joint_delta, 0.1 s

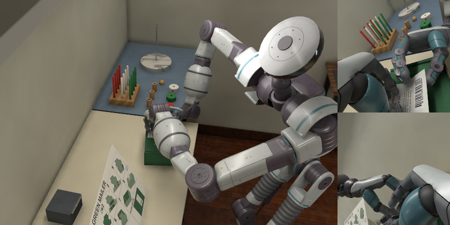R joints 82 94 -126 115 71 74 60, 419 -432 925, 55 83 0, 78 -52 35, 24, tips 19 33 153, 30 78 154, 6 77 154. L joints 93 -3 -88 92 64 -54 7, 491 -423 904, 0 -6 -100, -2 100 -6, 18, tips 22 -40 153, 30 -78 155, 6 -78 154. Torso joints 468. Base. Camera 1076 1097 2243, -32 -73 -60, -92 38 3

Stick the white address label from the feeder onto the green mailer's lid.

R491525505486477510535503t503497500m500500500 L493502496499491509499502t499502501i500500500m500500500 B500500500
